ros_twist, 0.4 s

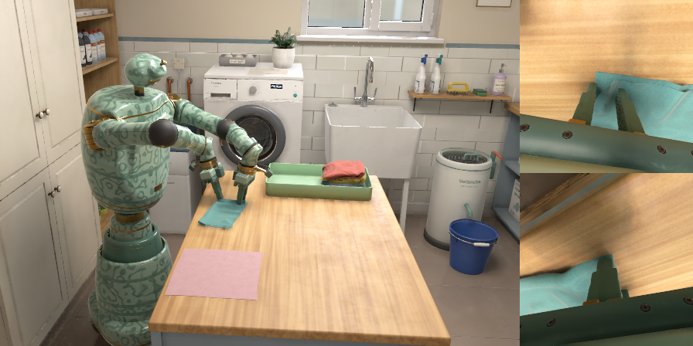R 459 -38 17, 31 2 -95, -6 100 0, 0. L 547 -35 16, -17 -2 -98, 5 -100 2, 28. Base. Camera 1207 -1594 778, -33 87 -36, 93 36 1

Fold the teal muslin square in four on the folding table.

right_twist: {linear: {x: -0.007, y: -0.002, z: 0.024}, angular: {x: 0.00, y: 0.00, z: 0.00}}
right_gripper: {position: 0.001}
left_twist: {linear: {x: 0.000, y: 0.000, z: 0.002}, angular: {x: 0.00, y: 0.00, z: 0.00}}
left_gripper: {position: 0.042}
cmd_vel: {linear: {x: 0.000, y: 0.000}, angular: {z: 0.000}}
